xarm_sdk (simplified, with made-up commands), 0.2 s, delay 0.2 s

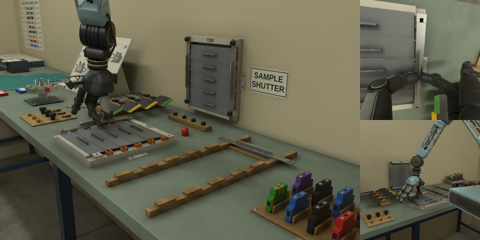R 505 294 892, -3 15 -99, -17 97 15, 0, tips 0 -14 157, 30 108 170, 0 9 160, -30 102 173. Camera 214 -790 1225, 46 84 -29, 88 -48 0
arm.set_servo_cartesian([505.4, 294.3, 891.5, 171.3, -0.3, -170.0])
arm.set_gripper_position(0)
arm.move_thumb(0.0, -14.2, 157.5)
arm.move_index(30.3, 108.4, 170.0)
arm.move_middle(0.0, 8.6, 160.0)
arm.move_ring(-30.3, 102.2, 172.5)

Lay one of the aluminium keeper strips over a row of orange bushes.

arm.set_servo_cartesian([505.4, 294.4, 888.6, 171.3, -0.3, -170.0])
arm.set_gripper_position(2)
arm.move_thumb(0.0, -11.8, 156.1)
arm.move_index(30.3, 112.0, 167.4)
arm.move_middle(0.0, 4.7, 157.9)
arm.move_ring(-30.3, 102.1, 172.6)
